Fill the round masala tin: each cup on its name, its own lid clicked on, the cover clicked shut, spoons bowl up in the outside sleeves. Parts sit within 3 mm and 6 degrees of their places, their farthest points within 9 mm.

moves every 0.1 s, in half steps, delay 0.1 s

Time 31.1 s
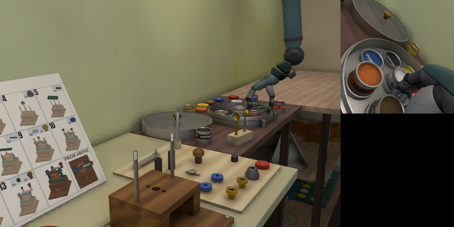C515 R589583587500600500403500523051t515513624i524579625m506579626e615443585

R523466525500508500500t500498500
R540464542500514500500i499500500
R557472561500522500500t500501500
R567486573500526500500
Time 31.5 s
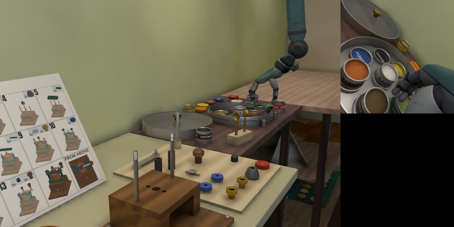C515 R594576594500600500405500530057t515511624i524582625m506583626e619437588

R573498578500528500500
R573502578500530500500
R570508574500530500500
R563512567501526498500
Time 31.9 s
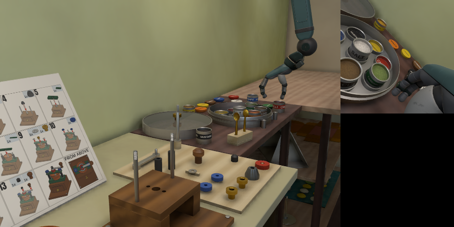C515 R608576609500600500413500549056t515511624i524582625m506583626e625436602

R547516550501520498500
R531516533501512498500
R516510517
R505504507500502500500
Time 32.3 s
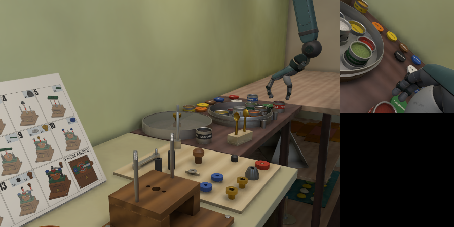C515 R616579617500600500419500559056t515511624i524582625m506583626e629439612

R501500503
hold
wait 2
R500512500t500498500i500502500m500502500
R500524500
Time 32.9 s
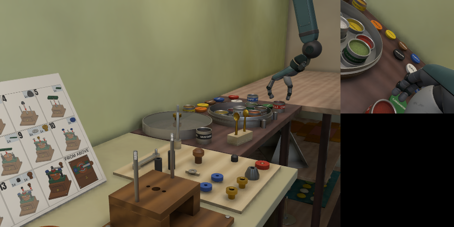C515 R617579618500600500420500560056t515511624i524582625m506583626e630439613

R500528500
R500522500
R500512500
R500504500
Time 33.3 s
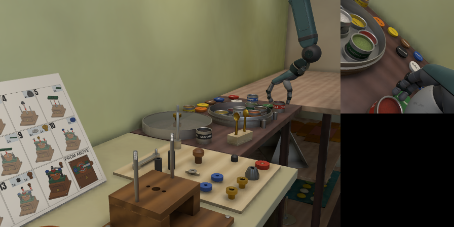C515 R617584618500600500420500560059t515510624i524584625m506584625e628445615

hold
hold
R502502501t501505500i500495500m500495500
hold
R500502500i500495500m500495500
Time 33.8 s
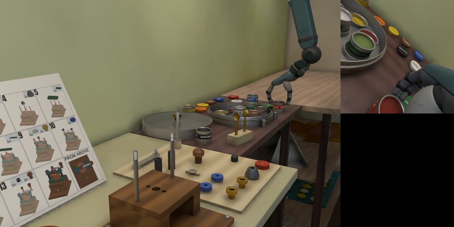C515 R617585618500600500420500560056t515512624i524582625m506582626e628445615

Rt500504500i500495500m500495500
Rt500504500i500495500m500495500
Rt500499500i500499500m500495500
Rt500503500i500498500m500498500
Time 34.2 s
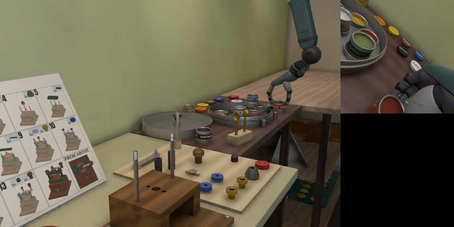C515 R617585618500600500420500560048t515514625i524577626m506577626e628446615

R500498500t501512498i500495499m500495498
R498486499t501522496i499491498m500492497
R492470498500498500500t501524495i499489498m500490497
R473452496500494500500t501523495i499488498m500489497
R452442494500490500500
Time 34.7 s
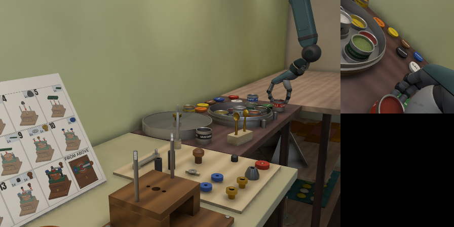C515 R616582618500600500420500560045t515516624i524576625m506576625e628443614

R427444491500484500500
R406454487500482500500i498488498
R396470485500482500500
R392480485500482500500
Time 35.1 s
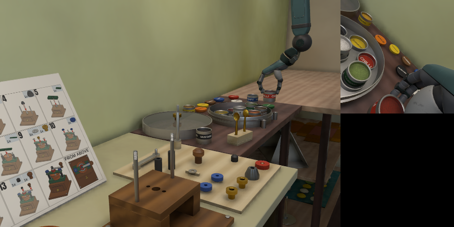C515 R605572617500600500415500553045t515517624i524576625m506576625e629430604

R390488484500484500500
R391494482499486502500
R399504484499488502500
R411512486502488501500
